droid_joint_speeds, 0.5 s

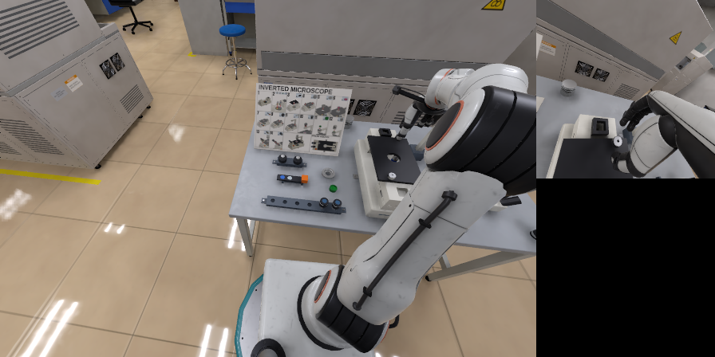R joints 29 21 91 -13 33 -1, 686 -329 915, 4 -2 -100, 84 -54 5, 56, tips 21 27 177, 34 105 178, 9 104 178, -14 57 94, -30 55 85. Torso joints 377. Base. Camera 15 161 1435, 59 5 -80, 9 -100 0

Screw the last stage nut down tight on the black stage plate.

[0.00, 0.00, 0.00, 0.00, -0.01, 0.00, 0.68, 0.000, 0.004, 0.000, 0.000, -0.004, 0.000, 0.000, -0.004, 0.000, -0.002, -0.001, 0.001, 0.001, 0.000, 0.000, 0.000, 0.000, 0.000, 0.000]
